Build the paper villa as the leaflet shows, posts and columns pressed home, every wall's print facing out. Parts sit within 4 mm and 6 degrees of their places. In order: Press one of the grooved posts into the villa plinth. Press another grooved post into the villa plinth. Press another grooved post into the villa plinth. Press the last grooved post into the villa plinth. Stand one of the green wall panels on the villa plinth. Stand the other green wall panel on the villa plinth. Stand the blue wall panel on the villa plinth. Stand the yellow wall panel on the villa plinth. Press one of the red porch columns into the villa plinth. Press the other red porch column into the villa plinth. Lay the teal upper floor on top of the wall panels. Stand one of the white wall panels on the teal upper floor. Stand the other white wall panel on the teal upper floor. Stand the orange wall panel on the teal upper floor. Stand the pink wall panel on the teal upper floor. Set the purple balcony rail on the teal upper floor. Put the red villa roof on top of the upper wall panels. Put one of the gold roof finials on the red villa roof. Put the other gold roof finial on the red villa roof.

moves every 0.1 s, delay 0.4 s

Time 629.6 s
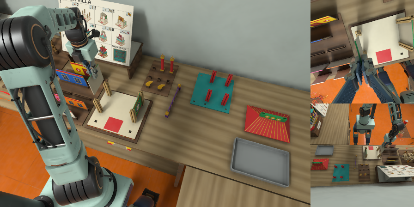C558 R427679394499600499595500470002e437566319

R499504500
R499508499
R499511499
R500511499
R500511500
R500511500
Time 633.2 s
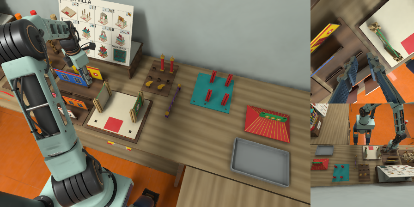C558 R407698408499600498564499423026e420582336

R463502523501536500500
R461505525501535501500
R463515523500528501500
R469526519500520501500
R483533512501511500500
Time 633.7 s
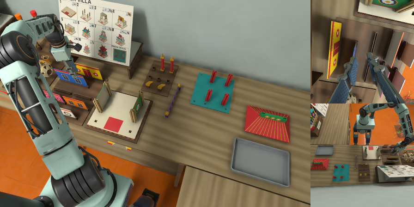C558 R388699420500600499502499400026e407597342

R495533505
R500525501
R501517500
R500508500
R500502500
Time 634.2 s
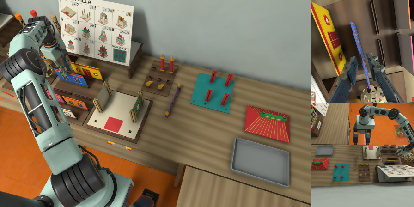C558 R375712429500600499470499405026e401617350

hold
hold
R500500500500500500474
hold
hold
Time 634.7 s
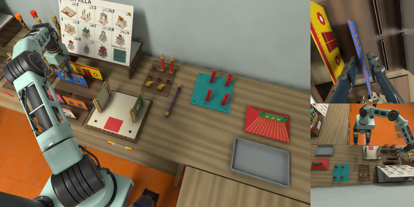C558 R376717429499600499470499404026e401618350

hold
hold
hold
R500497500
R501483500
R503467500500498500500
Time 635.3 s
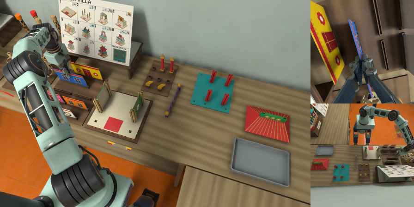C558 R376717429499600499470499405002e401618350

R514454496500490500500
R525449492500482500500
R532449490499474500500
R535454488499468499500
R534466489499464499500
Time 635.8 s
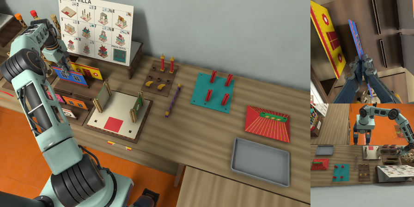C558 R377707429499600500473500404002e403610348

R532477489499464499500
R530486491499464499500
R528491491499464499500
R527494491500464499500
R526494492500464500500
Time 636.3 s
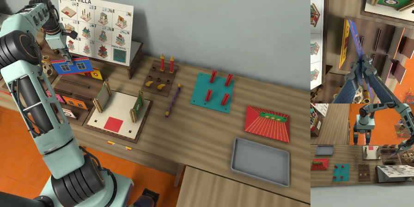C558 R394684422499600500529500404002e414589340

R526494492499464500500
R525494492499464500500
R525494492500464500500e515489493
R525494492500464499500e515489492
R525495492500465499500e517490493
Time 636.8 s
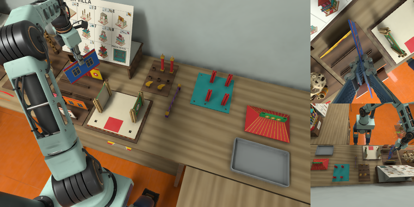C558 R409679417500600500583500444002e426580335

R525496492499465500500
R526498491499464500500
R527499491499464499500
R528499491499464500500
R529499491500464500500
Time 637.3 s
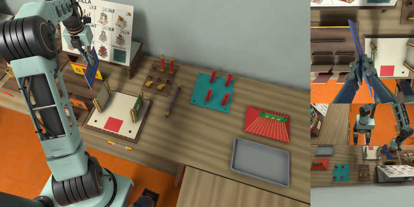C558 R422677412500600500600500509002e435574331

R531499490500464500500
R533499489499465499500
R535501488499468500500
R534503489500472500500
R524508492500482500500
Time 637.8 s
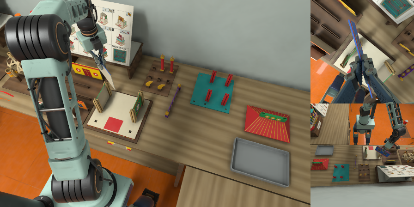C558 R437676406500600499572501570002e445570326

R510513496499492499500
R502510499499497499500
hold
R501500500
hold
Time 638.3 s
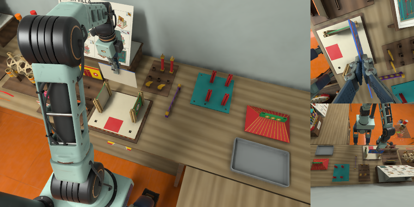C558 R453678401500600499532501595002e452568324

hold
hold
R500504500
R500508501
R500510501
